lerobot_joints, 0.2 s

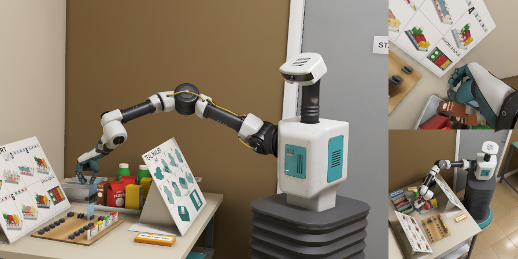R joints -35 123 62 -84 45 -127, 479 -661 974, -11 -12 -99, 53 -84 4, 13, tips 15 33 124, 24 61 125, 7 61 125, -10 40 66, -21 39 60. Torso joints 286. Base. Camera 1572 1006 1470, -70 -70 -14, -72 70 5
{"j1.pos": -34.5, "j2.pos": 123.0, "j3.pos": 62.0, "j4.pos": -84.1, "j5.pos": 44.7, "j6.pos": -127.1, "grip.pos": 14, "thumb_x.pos": 14.6, "thumb_y.pos": 32.9, "thumb_z.pos": 123.8, "index_x.pos": 24.1, "index_y.pos": 61.1, "index_z.pos": 125.0, "middle_x.pos": 6.7, "middle_y.pos": 61.2, "middle_z.pos": 125.2, "ring_x.pos": -9.9, "ring_y.pos": 40.2, "ring_z.pos": 66.2, "little_x.pos": -21.4, "little_y.pos": 39.3, "little_z.pos": 59.6, "t1.pos": 285.6, "forward.pos": 0.0, "left.pos": 0.0, "turn_left.pos": 0.0}

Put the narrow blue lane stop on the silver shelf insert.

{"j1.pos": -38.0, "j2.pos": 129.3, "j3.pos": 64.0, "j4.pos": -80.1, "j5.pos": 45.0, "j6.pos": -121.1, "grip.pos": 14, "thumb_x.pos": 14.6, "thumb_y.pos": 32.7, "thumb_z.pos": 123.8, "index_x.pos": 24.1, "index_y.pos": 61.2, "index_z.pos": 125.0, "middle_x.pos": 6.7, "middle_y.pos": 60.9, "middle_z.pos": 125.0, "ring_x.pos": -9.9, "ring_y.pos": 40.1, "ring_z.pos": 65.9, "little_x.pos": -21.4, "little_y.pos": 39.6, "little_z.pos": 59.7, "t1.pos": 285.6, "forward.pos": 0.2, "left.pos": -0.1, "turn_left.pos": 0.0}
